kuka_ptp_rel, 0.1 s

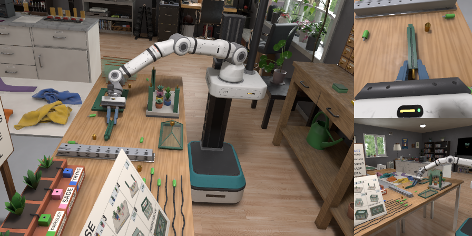R joints 63 73 46 54 51 -95, 552 -655 18, 71 0 -71, 0 -100 0, 21. Torso joints 534. Base. Camera 1712 -427 733, -86 6 -50, 2 100 8

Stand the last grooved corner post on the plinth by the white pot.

PTP_REL {A1 0.00, A2 -0.64, A3 0.33, A4 -0.19, A5 0.18, A6 0.31}
GRIP(10.4)
